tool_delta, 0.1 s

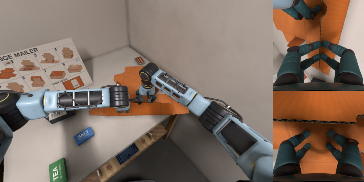R 53 550 429, -1 100 10, -100 0 -7, 40, tips 19 -28 131, 19 28 131, -19 28 131, -19 -28 131. L -65 492 360, -3 85 52, 5 52 -85, 0, tips 18 15 127, 19 -1 122, -19 -2 122, -19 11 126. Base. Head -6 48. Camera 570, 0 74 67, 100 0 0

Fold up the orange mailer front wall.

R502499509500499500502t501498501i500500501m500500500r500500500 L500488531501501501515t500505503i500490505m500491504r500510504 B500500500 E500500
